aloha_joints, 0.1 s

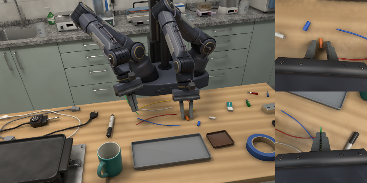R joints 54 27 64 109 -51 45 -173, 491 -242 914, 38 17 -91, 41 -91 0, 3. L joints -76 68 -65 105 58 33 163, 486 -14 835, 41 -2 -91, -6 -100 0, 26. Torso joints 436. Camera 1241 -273 1486, -84 5 -55, 11 99 -7
[-1.334, 1.186, -1.129, 1.834, 1.012, 0.570, 2.852, 0.24, 0.950, 0.475, 1.114, 1.908, -0.892, 0.786, -3.016, 0.02, 0.436]

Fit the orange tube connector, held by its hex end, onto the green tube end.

[-1.335, 1.188, -1.129, 1.834, 1.012, 0.570, 2.853, 0.00, 0.950, 0.475, 1.115, 1.907, -0.892, 0.786, -3.016, 0.00, 0.436]
